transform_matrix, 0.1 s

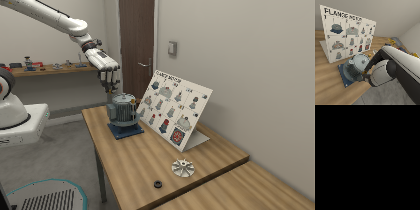R 514 -31 216, -1 -1 -100, 73 -68 0, 1, tips 22 50 176, 23 82 178, 10 63 89, -14 60 80, -31 59 73. Base. Camera 459 -889 512, 30 86 -41, 95 -32 3
matrix: 0.680 0.733 -0.005 0.514 0.733 -0.680 -0.005 -0.031 -0.008 0.000 -1.000 0.216; gripper: 0.001; thumb: 0.022 0.050 0.176; index: 0.023 0.082 0.178; middle: 0.010 0.063 0.089; ring: -0.014 0.060 0.080; little: -0.031 0.059 0.073
base: 0.000 0.000 0.000

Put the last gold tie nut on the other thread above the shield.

matrix: 0.482 0.876 0.000 0.533 0.876 -0.482 0.001 -0.021 0.001 0.000 -1.000 0.222; gripper: 0.000; thumb: 0.022 0.059 0.174; index: 0.024 0.073 0.176; little: -0.030 0.059 0.073
